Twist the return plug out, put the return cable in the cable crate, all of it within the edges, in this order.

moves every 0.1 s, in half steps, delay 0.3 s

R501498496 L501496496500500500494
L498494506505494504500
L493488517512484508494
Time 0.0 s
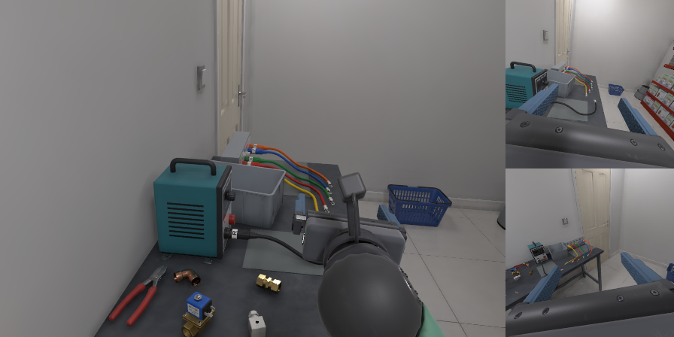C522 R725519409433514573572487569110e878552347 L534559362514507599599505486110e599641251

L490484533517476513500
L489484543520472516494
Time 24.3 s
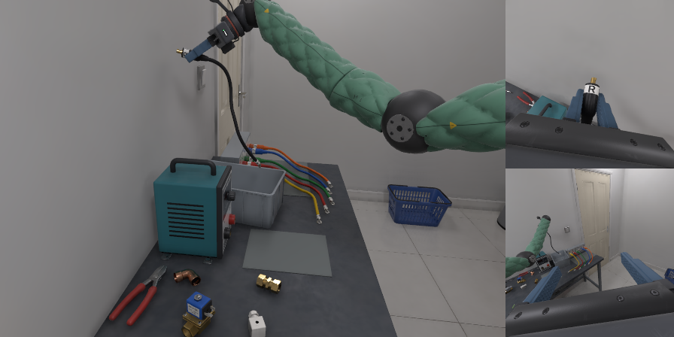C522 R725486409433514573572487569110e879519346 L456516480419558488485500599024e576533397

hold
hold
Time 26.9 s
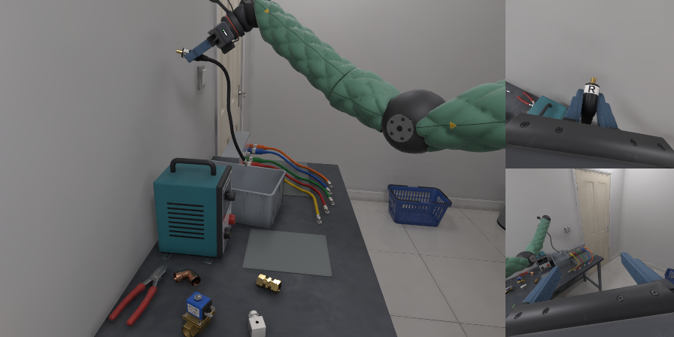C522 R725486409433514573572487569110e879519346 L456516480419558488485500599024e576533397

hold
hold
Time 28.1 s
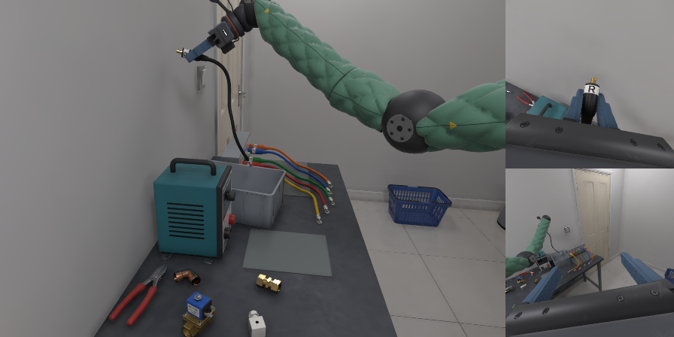C522 R725486409433514573572487569110e879519346 L456516480419558488485500599024e576533397

hold
hold
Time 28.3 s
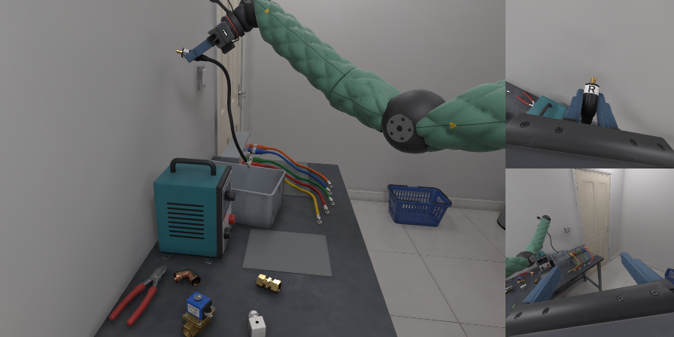C522 R725486409433514573572487569110e879519346 L456516480419558488485500599024e576533397

hold
hold
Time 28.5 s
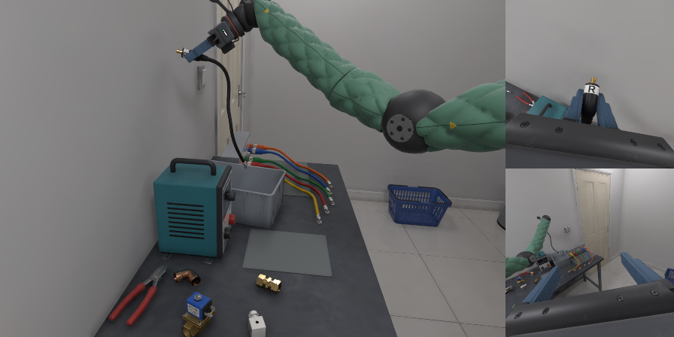C522 R725486409433514573572487569110e879519346 L456516480419558488485500599024e576533397

hold
hold
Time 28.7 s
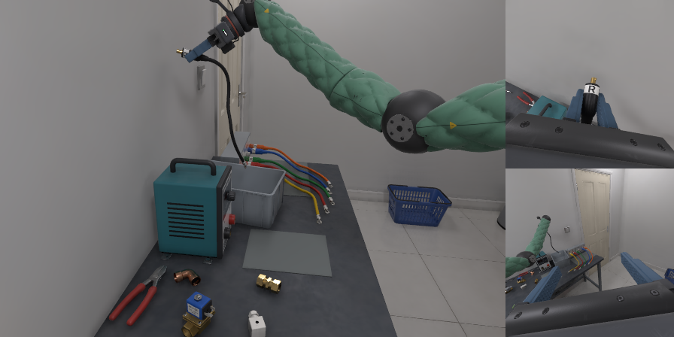C522 R725486409433514573572487569110e879519346 L456516480419558488485500599024e576533397

hold
hold
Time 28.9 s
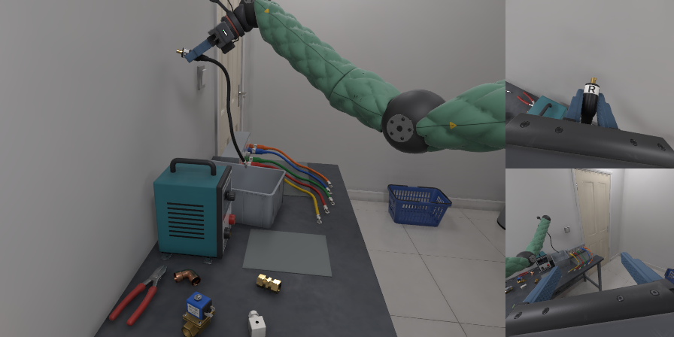C522 R725486409433514573572487569110e879519346 L456516480419558488485500599024e576533397

hold
R501504496e496510505 L502502494e503492509
R501518496e496524505 L502514494e503504509
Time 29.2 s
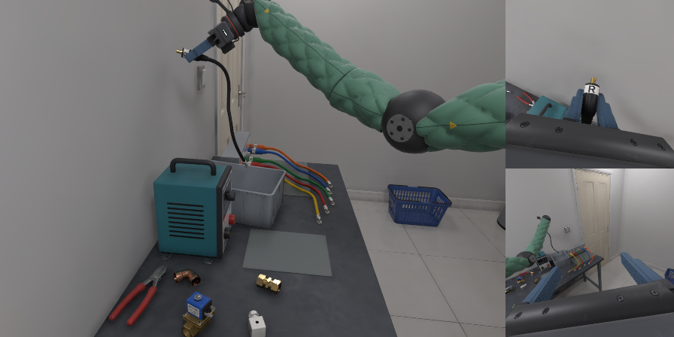C522 R725486409433514573572487569110e879519346 L456516480419558488485500599024e576533397

R503532497e494540505 L503530497e502518509
R503542497e494550505 L505540497e500528506
R503552497e495556503 L503550497e501536504
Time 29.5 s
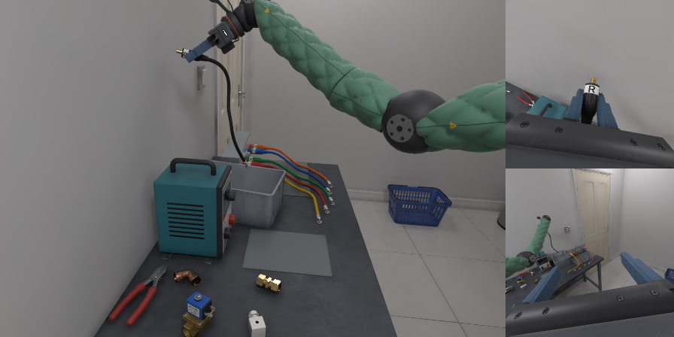C522 R725487409433514573572487569110e879519346 L456517480419558488485500599024e576534397

R501556496e496558501 L503552497e503538505
R501552496e495556503 L504548495e503534505
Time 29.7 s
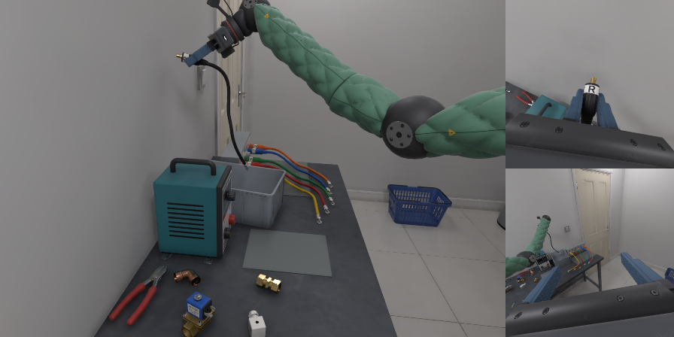C522 R725490409433514573572487569110e879523346 L456520480419558488485500599024e576537397

R501544496e494550505 L504540495e502530507
R501542496e496548505 L502540494e500530506
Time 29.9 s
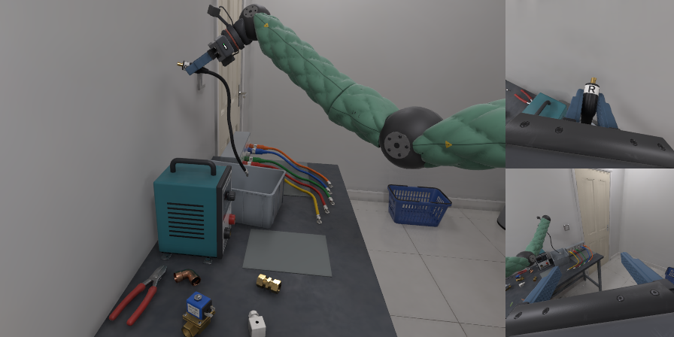C522 R725496409433514573572487569110e879528346 L456526480419558488485500599024e576542397

R501540496e496546505 L502538494e500528506
R501540496e496546505 L503538497e500528506
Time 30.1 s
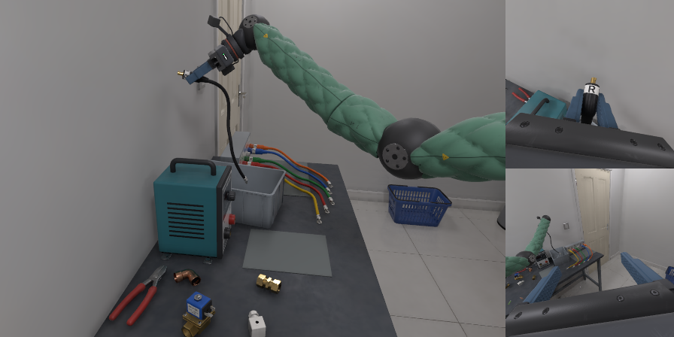C522 R725502410433514573572487569110e879534346 L456532480419558488485500599024e576548397

R503542497e497548503 L503540497e502530507
R503542497e496550505 L503540497e502530507
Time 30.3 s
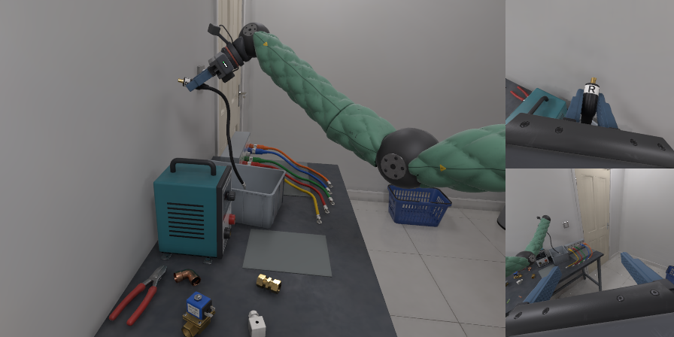C522 R725506409433514573572487569110e879538346 L456536480419558488485500599024e576552397

R503542497e494550505 L503540497e500532506
R501538496e496546507 L504536495e500528506
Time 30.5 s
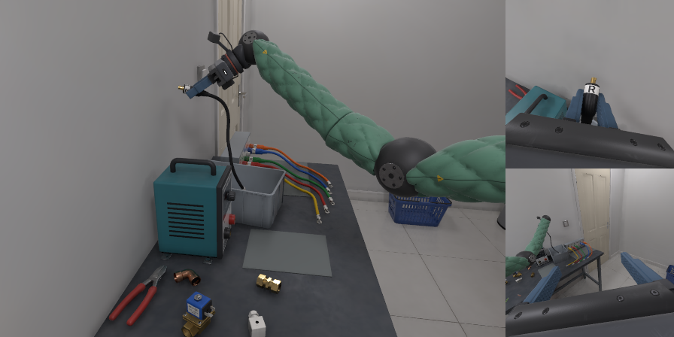C522 R725511409433514573572487569110e879543346 L456541480419558488485500599024e576557397

R501532496e496540507 L504528495e502524509
R501518496e496526507 L503514497e502510509
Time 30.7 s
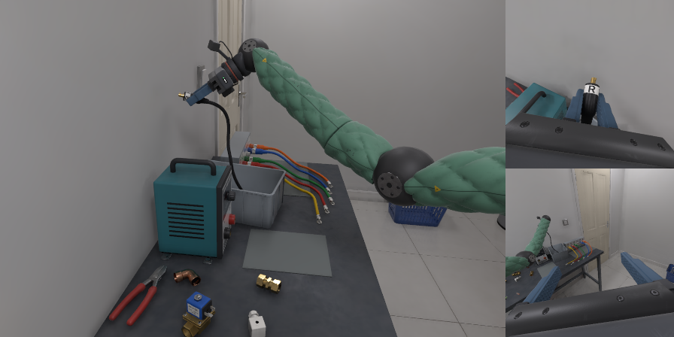C522 R725516409433514573572487569110e879548346 L456546480419558488485500599024e576562397

hold
hold
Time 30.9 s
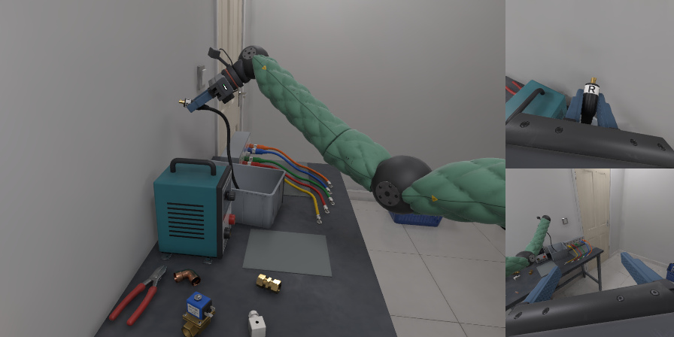C522 R725520409433514573572487569110e879552346 L456550480419558488485500599024e576566397

hold
hold
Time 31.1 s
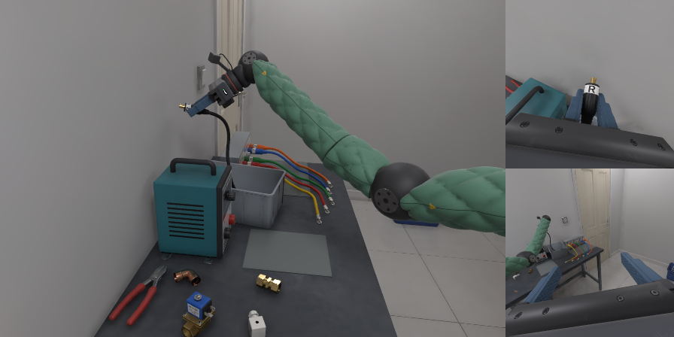C522 R725523409433514573572487569110e879555346 L456553480419558488485500599024e576569397

hold
hold
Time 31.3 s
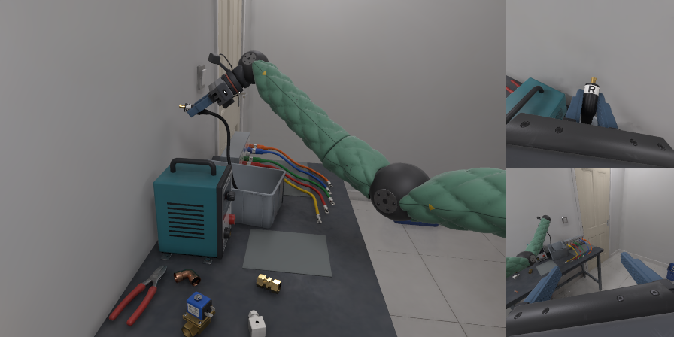C522 R725523410433514573572487569110e879555346 L456553480419558488485500599024e576569397

L504508501501502498500
L507522506501506496500
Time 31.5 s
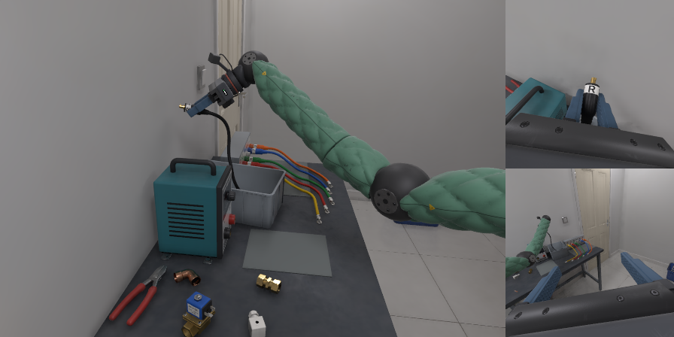C522 R725523409433514573572487569110e879555346 L456553480419558488485500599024e576569397

L512544514500510494500
L518560524500514492500
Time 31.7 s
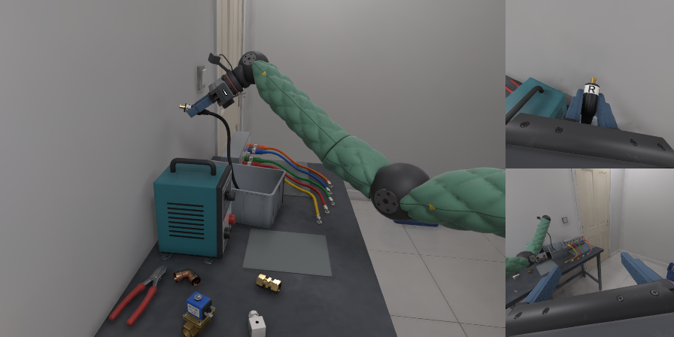C522 R725523409433514573572487569110e879555346 L456553480419558488485500599024e576569397

L523576536499518489500
L525582541500522487500
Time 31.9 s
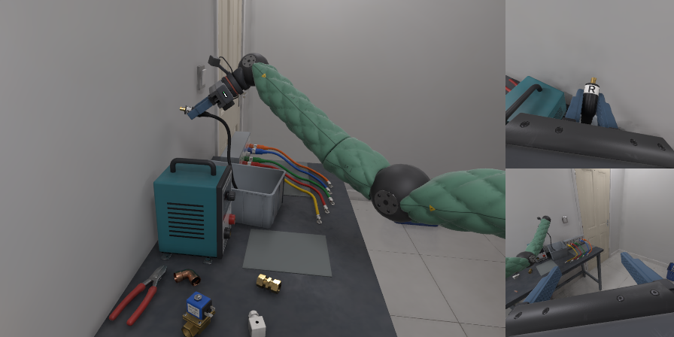C522 R725523409433514573572487569110e879555346 L456555481420558489487500599024e577570397

L527588542500524487500
L527590542502526486500e519516506
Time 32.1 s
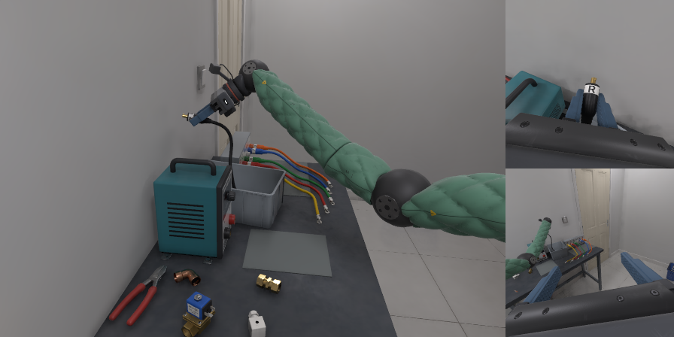C522 R725523409433514573572487569110e879555346 L458562483421561493491500600024e578573397

L523590540500530485500e517510507
L521590540500532487500
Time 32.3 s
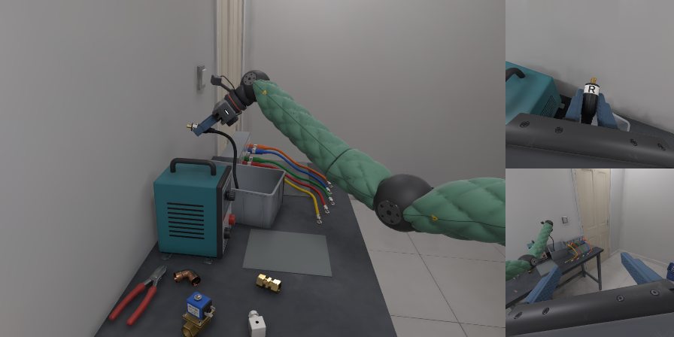C522 R725523409433514573572487569110e879555347 L460571488423564498499501600024e579576397

L518586537497534489500
L514580531497536489500
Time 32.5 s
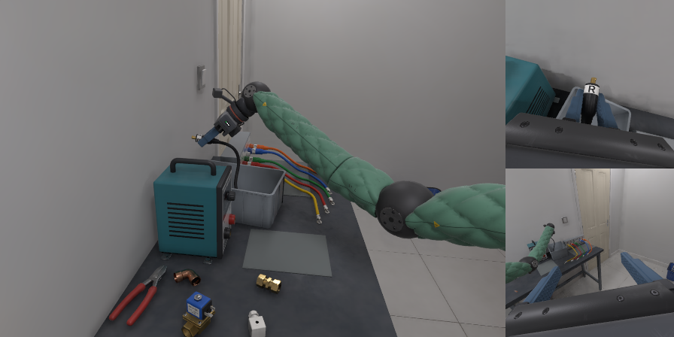C522 R725523409433514573572487569110e879555347 L462580493426567505508501600024e581579397

R501496496 L510576524497538489500
L507580519497538489500
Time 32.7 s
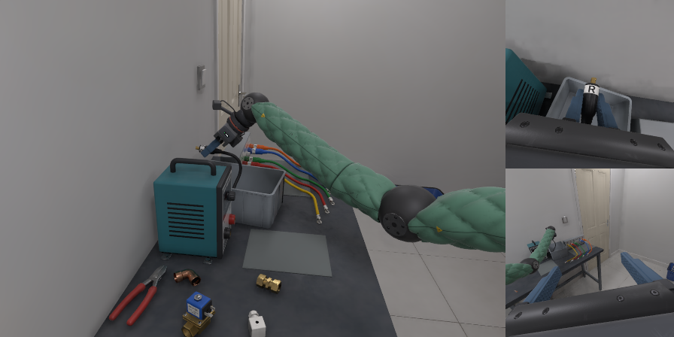C522 R725523409433514573572487569110e879555347 L464590497431571513519501598024e582581396

L506578514497534489500
L507576511497528489500
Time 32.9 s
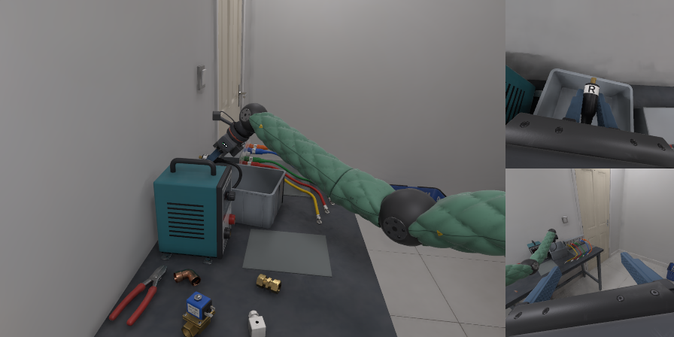C522 R725523409433514573572487569110e879555347 L465599501436574521531501595024e582583396

L508570507497524491500
L510558503496518493500
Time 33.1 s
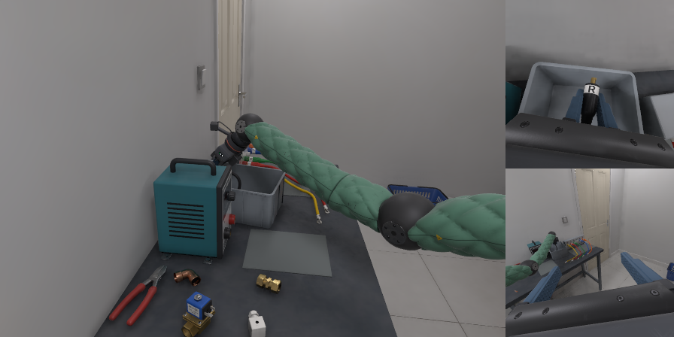C522 R725523409433514573572487569110e879555347 L466608504442576528544501590024e581584394

L509546498495514494500
L507536496497510495500
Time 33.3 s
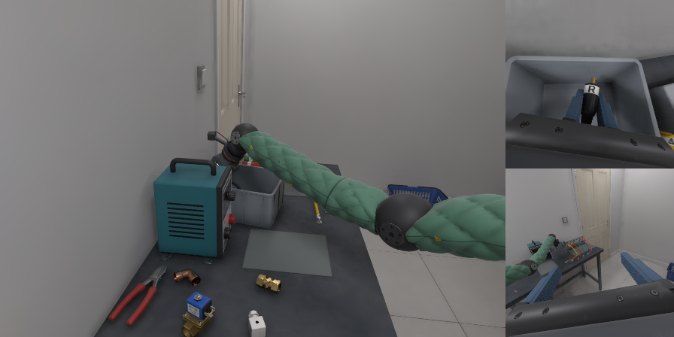C522 R725523409433514573572487569110e879555347 L466615505447578532551500586024e579583393

L506524495497508497500
L506514495
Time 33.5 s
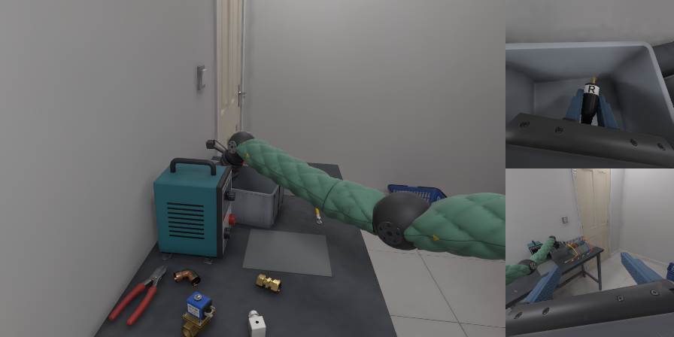C522 R725523409433514573572487569110e879555346 L467624507453581535559499581024e578582393

hold
L504496493500502500500
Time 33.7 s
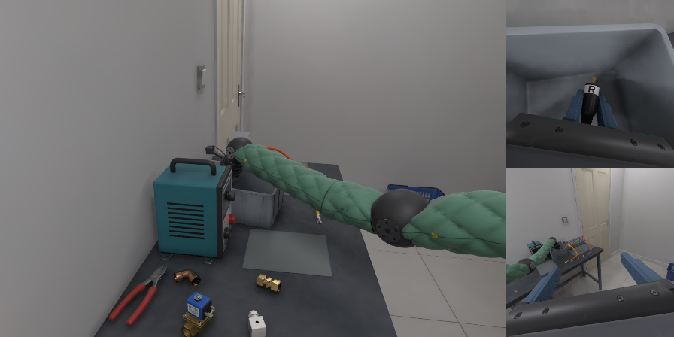C522 R725523409433514573572487569110e879555346 L468628507456582535562499579024e577581392

hold
hold
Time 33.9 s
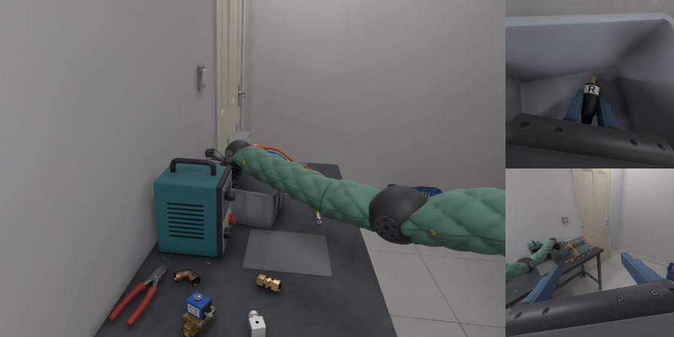C522 R725523409433514573572487569110e879555347 L468631507457583535563500578024e576579393

L504494493
L504494493500500500524
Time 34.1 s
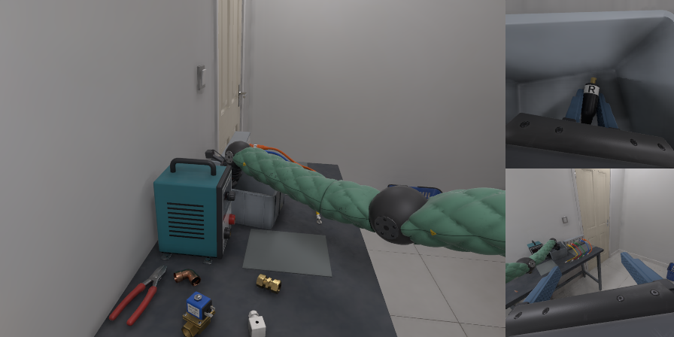C522 R725523409433514573572487569110e879555347 L468631507457583535563500577024e576579393

hold
hold
hold
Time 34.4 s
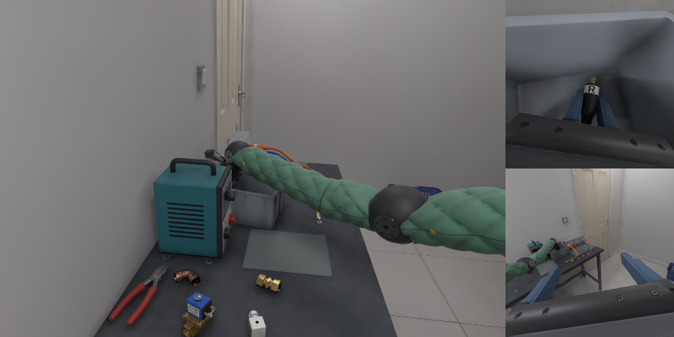C522 R725523409433514573572487569110e879555347 L468631507457583535564500577024e576579393

L506492493
L506480493e505480510
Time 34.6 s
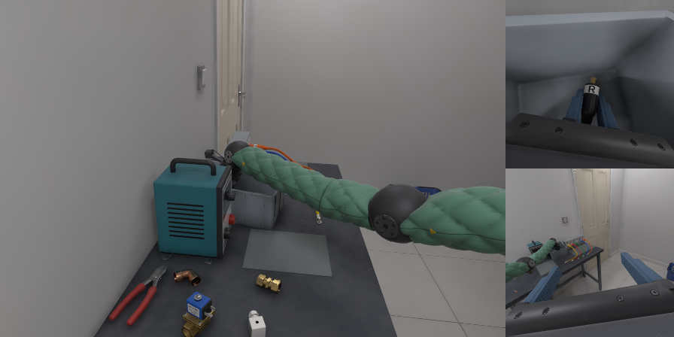C522 R725523409433514573572487569110e879555347 L467631507458583535563500577032e575579393

L508462494
L514438496501500502500
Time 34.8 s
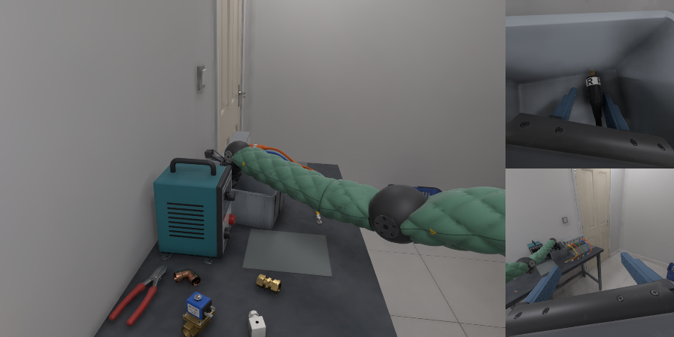C522 R725523409433514573572487569110e879555347 L468631507457583535564500577048e576579393

L517420491501498502500
L519406487503496503500e501510496
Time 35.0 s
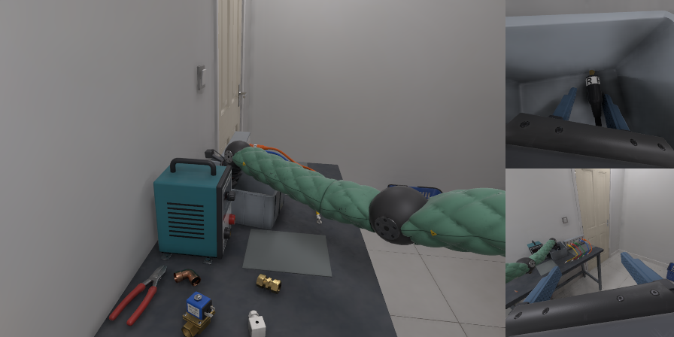C522 R725523409433514573572487569110e879555347 L468631507457583535564500577048e576580393

L521396485503496503500e483510480
L524392482503496505500e464510466
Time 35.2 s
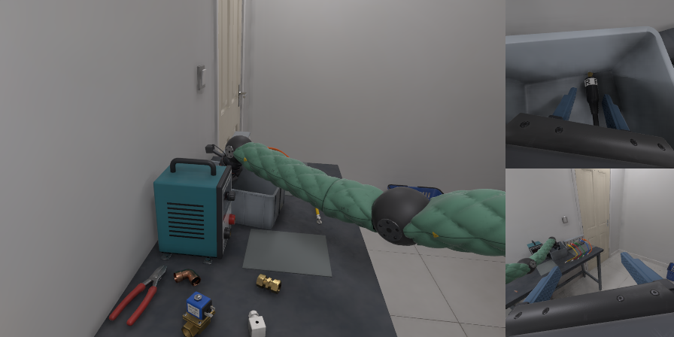C522 R725523409433514573572487569110e879555346 L469625507457583536564500577048e578582393

L525394480505494506500e460506465
L527394479505494506500e476502476
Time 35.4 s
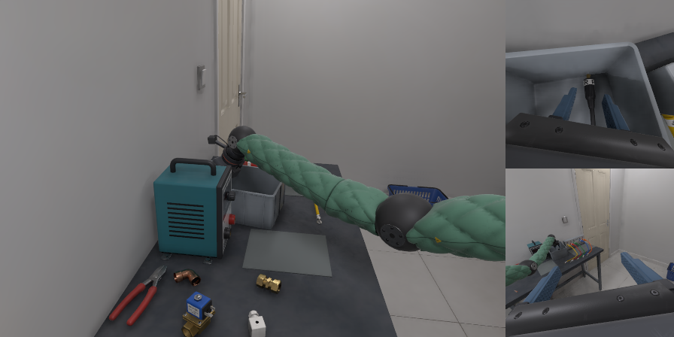C522 R725523409433514573572487569110e879555347 L470619506456583536563500578048e580585393

L532398478507494506500e493502494
L534396479506492508500e506502502
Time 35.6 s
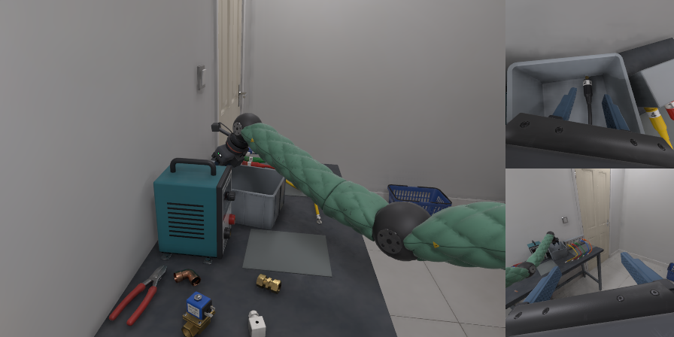C522 R725523409433514573571487569110e879555347 L473605504454581536561500579048e576588388

L532398476505490510500e507500506
L530404476506492508500e506498508
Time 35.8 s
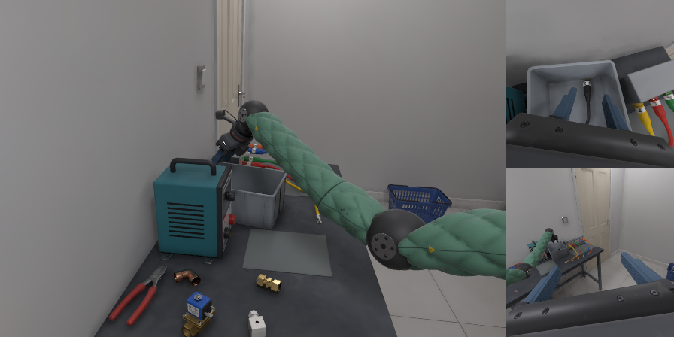C522 R724522409433514573572487569110e879555347 L475597503452580536560500580048e573589385

L525414478507492506500e506494508
L518430482505494506500e505490510
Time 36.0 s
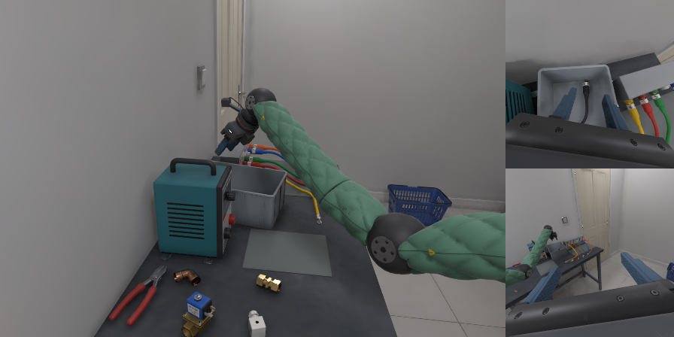C522 R725522409433514573572487569110e879555346 L479585500448577537557500582048e574591384

L514450488503496505500
R503498497 L509474492
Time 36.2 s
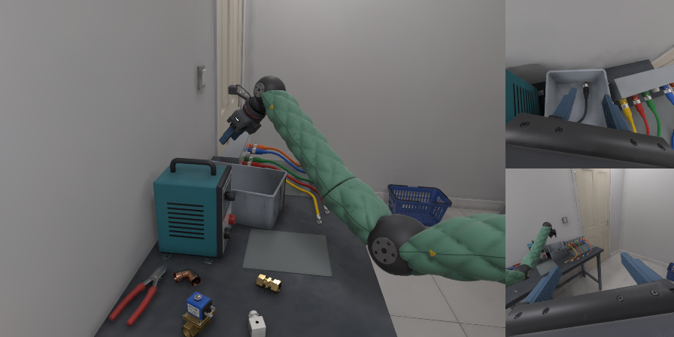C522 R725523409433514573572487569110e879555347 L482575498444575536555500584048e574591384

hold
L501494496
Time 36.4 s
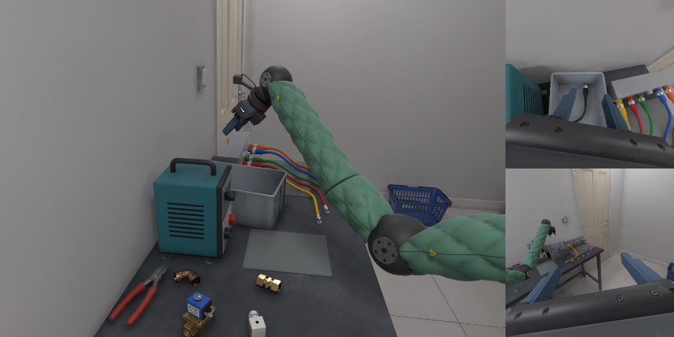C522 R725523409433514573572487569110e879555347 L484568497442573537553500585048e574591384

hold
hold
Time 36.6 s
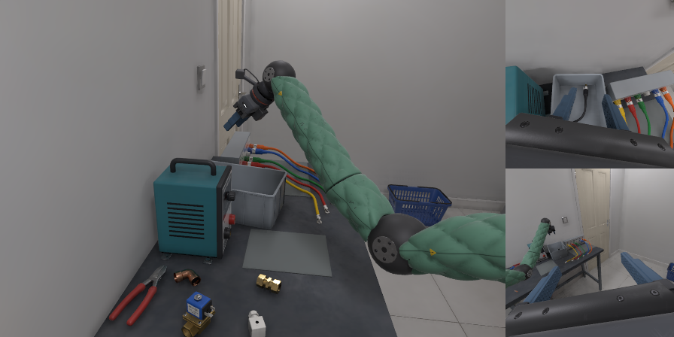C522 R725523409433514573572487569110e879555347 L485565496441572536552500585048e574591384

hold
hold
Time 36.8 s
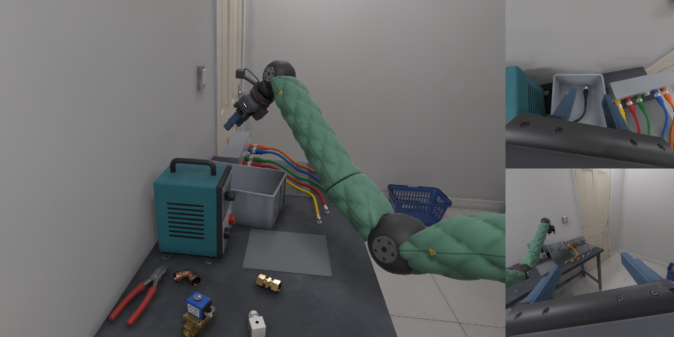C522 R725523409433514573572487569110e879555347 L485565496441572536552500585048e574591384

hold
hold
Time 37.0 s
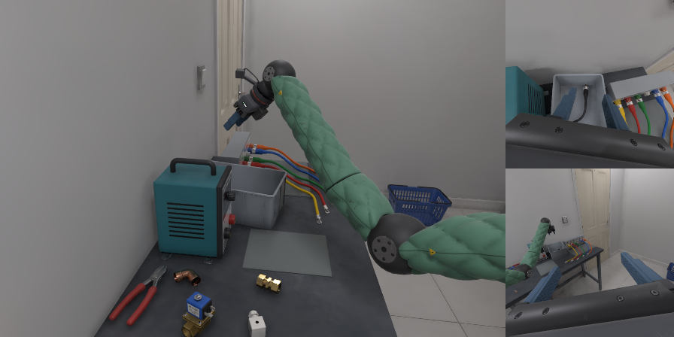C522 R725523409433514573572487569110e879555346 L485565496441572536552500585048e574591384

hold
hold
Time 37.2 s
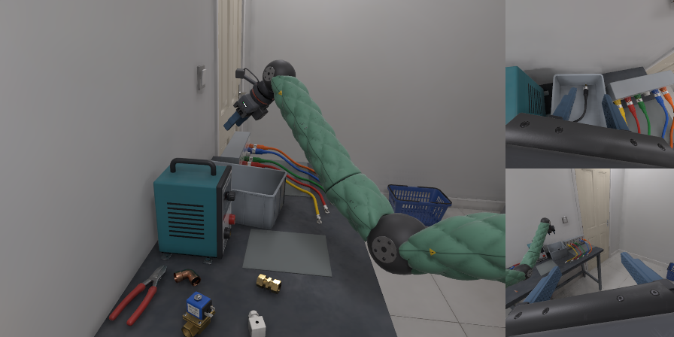C522 R725523409433514573572487569110e879555346 L485565496441572536552500585048e574591384

hold
hold
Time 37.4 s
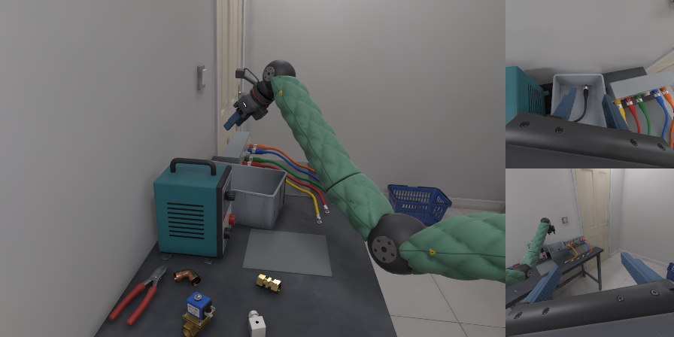C522 R725523409433514573572487569110e879555346 L485565496441572536552500585048e574591384

done
